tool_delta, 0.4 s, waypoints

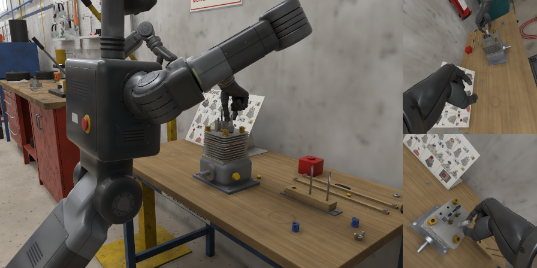R 101 229 1145, 0 100 -1, 63 1 78, 10, tips 15 29 125, 15 65 126, 7 43 74, -10 40 66, -22 39 59. L -146 120 1461, 0 100 -1, -92 0 39, 15, tips 15 -26 124, 15 -68 125, 7 -43 74, -10 -40 66, -22 -39 60. Base. Camera 1233, 0 24 97, 100 1 0

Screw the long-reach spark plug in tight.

R500501501499500432491t501508498i501492498m500500500r500500500l500500500 L500501500500500500499t500500500i500500500m500500500r500500500l500500500 B500500500
